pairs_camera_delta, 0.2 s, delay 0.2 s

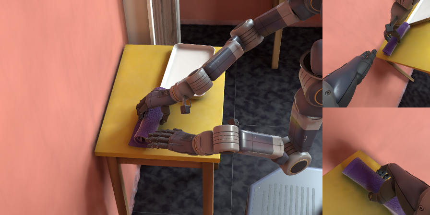R -32 41 1732, -20 67 71, -97 -23 -6, 52, tips 15 13 124, 21 81 125, 4 81 125, -13 79 122, -27 79 109. L 50 151 1495, -19 67 71, 76 56 -32, 30, tips 56 -104 74, 27 -144 97, 4 -154 102, -18 -145 97, -40 -122 86. Base. Camera 2008, -7 -71 -70

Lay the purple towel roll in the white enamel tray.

R: position x=+6 y=-1 z=+0 rotation rx=+0.8 ry=-4.9 rz=+5.0 grip=-14 thumb thumb_x=+0 thumb_y=+5 thumb_z=+0 index index_x=+0 index_y=-5 index_z=+0 middle middle_x=+0 middle_y=-2 middle_z=-1 ring ring_x=+0 ring_y=-5 ring_z=-1 little little_x=+0 little_y=-2 little_z=+0 | L: position x=+0 y=+0 z=+0 grip=-1 thumb thumb_x=+0 thumb_y=+0 thumb_z=+0 index index_x=+0 index_y=+0 index_z=+0 middle middle_x=+0 middle_y=+0 middle_z=+0 ring ring_x=+0 ring_y=+0 ring_z=+0 little little_x=+0 little_y=+0 little_z=+0 | base forward=+0 left=+0 turn_left=+0.0
